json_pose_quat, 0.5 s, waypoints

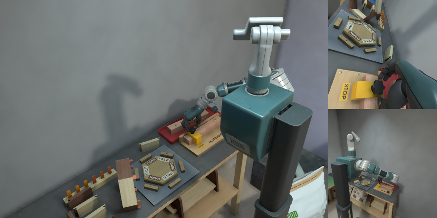R 483 -137 107, 1 0 -100, 46 89 0, 43, tips 3 19 123, 24 75 125, 7 77 125, -10 42 58, -22 41 53. Base. Camera -412 814 1186, 62 -52 -59, -67 -74 -5
{"arm": {"position": [0.483, -0.137, 0.107], "rotation": [0.006, 0.238, 0.971, 0.001], "gripper": 0.043, "thumb": [0.003, 0.019, 0.123], "index": [0.024, 0.075, 0.125], "middle": [0.007, 0.077, 0.125], "ring": [-0.010, 0.042, 0.058], "little": [-0.022, 0.041, 0.053]}, "base": [0.000, 0.000, 0.000]}

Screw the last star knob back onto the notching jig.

{"arm": {"position": [0.425, -0.259, 0.107], "rotation": [0.005, -0.060, 0.998, 0.002], "gripper": 0.058, "thumb": [0.015, 0.010, 0.125], "index": [0.024, 0.084, 0.125], "middle": [0.007, 0.083, 0.125], "ring": [-0.010, 0.041, 0.066], "little": [-0.021, 0.039, 0.060]}}
